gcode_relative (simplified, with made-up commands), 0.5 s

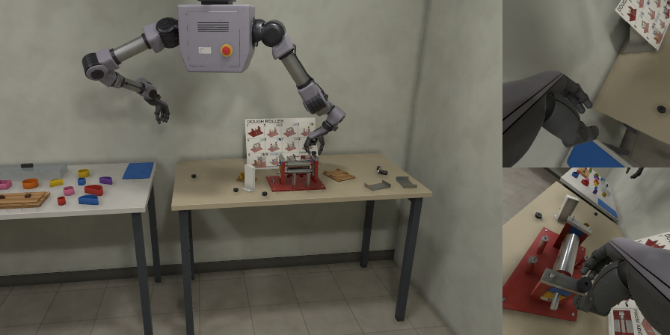R 351 -423 163, 0 0 -100, -2 100 0, 35, tips 15 21 124, 23 72 125, 5 72 125, -11 40 66, -27 38 59. L 318 385 311, 1 0 -100, -94 34 -1, 31, tips 15 -24 124, 23 -70 125, 5 -70 125, -13 -70 121, -33 -71 109. Base. Camera -1744 -383 822, 93 13 -34, 14 -99 0

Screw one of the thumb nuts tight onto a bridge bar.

T1 G91 G1 X0.1 Y0.5 Z0.7 A-0.5 B0.0 C-0.5 S20.7
T1 M100 (thumb) -0.1 7.3 0.0
T1 M100 (index) -0.7 -8.7 0.1
T1 M100 (middle) 0.0 -8.5 0.1
T2 G91 G1 X0.0 Y0.0 Z0.0 A0.0 B0.0 C0.0 S31.0
